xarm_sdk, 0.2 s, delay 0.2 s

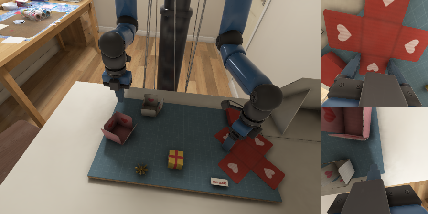R 401 -176 80, 0 0 -100, 1 -100 0, 0. L 497 281 30, 0 0 -100, 69 -72 0, 81. Base. Camera 849 11 537, -68 -3 -73, -12 99 6
right.set_servo_cartesian([401.0, -175.5, 79.7, 180.0, -0.2, 0.7])
right.set_gripper_position(0)
left.set_servo_cartesian([497.2, 281.2, 30.0, 180.0, -0.1, 44.0])
left.set_gripper_position(728)
base.move(0.0, 0.0, 0.0)

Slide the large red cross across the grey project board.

right.set_servo_cartesian([401.1, -175.5, 79.8, 180.0, -0.2, 0.7])
right.set_gripper_position(1)
left.set_servo_cartesian([480.6, 248.9, 30.1, 180.0, -0.1, 32.2])
left.set_gripper_position(697)
base.move(0.0, -0.1, 0.0)
